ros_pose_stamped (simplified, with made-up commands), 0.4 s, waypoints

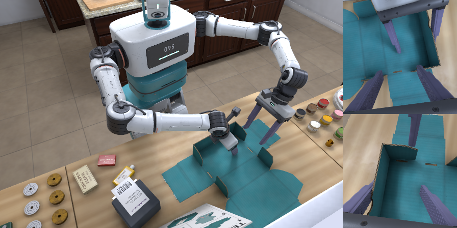R 491 47 23, -6 44 -90, 99 -6 -9, 94. L 553 121 98, -2 -34 -94, -100 10 -1, 78. Base. Camera 802 -448 826, -54 37 -75, 58 82 -1
right_pose: {position: {x: 0.4908, y: 0.0466, z: 0.0229}, orientation: {x: -0.715, y: -0.661, z: -0.132, w: 0.185}}
right_gripper: {position: 0.0945}
left_pose: {position: {x: 0.5530, y: 0.1215, z: 0.0980}, orientation: {x: 0.661, y: -0.729, z: 0.121, w: 0.126}}
left_gripper: {position: 0.0784}
base: {forward: 0.0000, left: 0.0000, turn_left: 0.000}

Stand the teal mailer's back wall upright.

right_pose: {position: {x: 0.4917, y: 0.0441, z: 0.0088}, orientation: {x: -0.719, y: -0.658, z: -0.117, w: 0.190}}
right_gripper: {position: 0.0955}
left_pose: {position: {x: 0.6282, y: 0.1233, z: 0.0825}, orientation: {x: 0.624, y: -0.761, z: 0.133, w: 0.113}}
base: {forward: 0.0001, left: 0.0000, turn_left: 0.000}
